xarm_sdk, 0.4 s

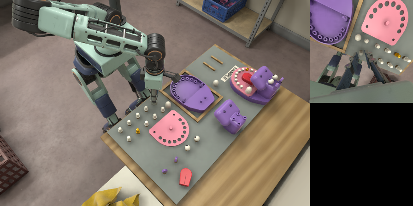R 370 -46 73, -1 1 -100, 63 -78 -1, 26. Base. Camera 741 -418 865, -38 38 -85, 70 71 0
arm.set_servo_cartesian([369.6, -46.2, 73.2, -179.3, -0.1, 39.0])
arm.set_gripper_position(162)
base.move(0.0, 0.0, 0.0)

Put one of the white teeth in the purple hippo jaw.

arm.set_servo_cartesian([371.2, -50.9, 68.5, -179.7, 0.0, 39.3])
base.move(-0.1, -0.1, 0.0)
